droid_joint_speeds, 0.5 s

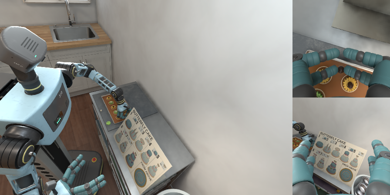R joints -8 7 58 144 -72 95 -141, 330 -267 399, 64 77 -7, 76 -60 26, 112, tips 19 -66 131, 19 66 131, -19 66 131, -19 -66 131. L joints 0 60 -27 116 -124 51 -100, 433 227 57, 38 -37 -85, -69 -72 0, 4, tips 19 10 108, 19 -10 108, -19 -13 109, -19 12 109. Torso joints 765. Base. Camera 455 -445 988, 10 70 -71, 99 -1 14

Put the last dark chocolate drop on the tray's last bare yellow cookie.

[0.00, 0.00, 0.00, 0.00, 0.00, 0.00, 0.00, 0.00, 0.000, 0.000, 0.000, 0.000, 0.000, 0.000, 0.000, 0.000, 0.000, 0.000, 0.000, 0.000, -0.14, 0.00, 0.14, -0.09, -0.24, -0.07, 0.44, 0.96, 0.000, 0.000, 0.000, 0.000, 0.000, 0.000, 0.000, 0.000, 0.000, 0.000, 0.000, 0.000, 0.000, 0.000, 0.000, 0.000]
